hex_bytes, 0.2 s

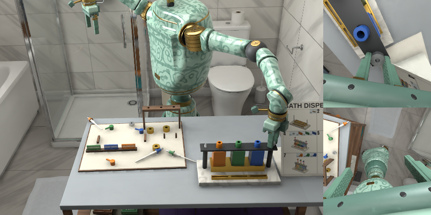R -368 612 1765, 0 100 0, -47 0 88, 110. L 407 886 1142, 0 100 0, 67 0 74, 25. Base. Camera 1032, -2 53 85, 100 3 0

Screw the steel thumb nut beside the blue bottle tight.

8008008008008008000007C98257FF7F07CC7FAD2D800800800
